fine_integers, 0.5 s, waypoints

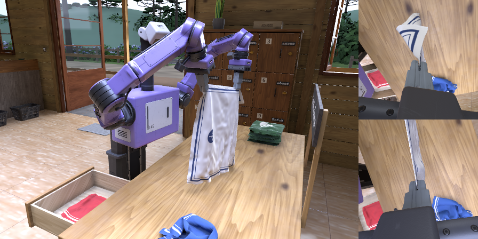R 439 -107 1261, 0 44 -90, 100 0 1, 2. L 439 189 1231, 0 -9 -100, 95 -30 3, 2. Base. Camera 910 -903 1414, -56 77 -29, 80 60 2
43912,-10747,126144,-19691,-19730,-4614,179,43915,18918,123061,24674,18133,-803,201,0,0,0

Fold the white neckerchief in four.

43911,-10804,126179,-19702,-19733,-4638,0,43914,19847,120556,24323,18926,-639,538,16,0,0
